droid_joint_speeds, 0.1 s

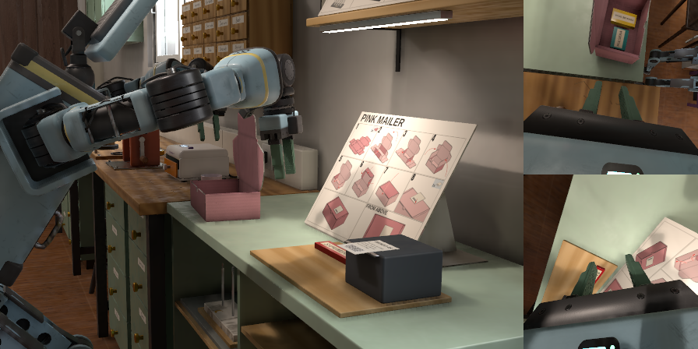R joints 146 53 -99 99 -82 95 -95, 543 -315 153, 11 -4 -99, 65 76 4, 52. L joints 137 59 -87 99 -58 84 -49, 509 244 176, -1 -50 -87, -100 3 0, 32. Torso joints 316. Base. Camera 69 -1664 362, 30 94 -15, 95 -30 0

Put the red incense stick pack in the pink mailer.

[-0.07, 0.14, -0.04, -0.75, -0.07, 0.14, 0.01, 0.55, 0.00, 0.00, 0.00, 0.00, 0.00, 0.00, 0.00, 0.71, 0.000, 0.000, 0.000, 0.00]
